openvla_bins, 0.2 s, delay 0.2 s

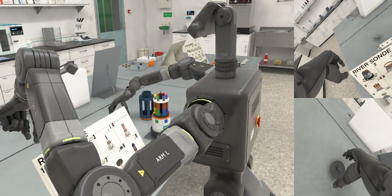R -161 101 1430, 3 94 35, -98 -4 19, 93, tips 15 -7 124, 21 101 125, 4 101 125, -13 100 121, -28 100 105. L -295 98 617, 4 94 34, 85 15 -50, 9, tips 15 -30 124, 15 -65 125, 6 -43 74, -10 -40 66, -22 -39 60. Base. Camera 626, -3 -94 -34

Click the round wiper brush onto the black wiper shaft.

129 139 132 128 128 128 224 128 128 128 128 128 128 128 128 128 128 128 128 128 128 128 128 128 128 128 128 128 25 128 128 128 128 128 128 128 128 128 128 128 128 128 128 128 128 128 128
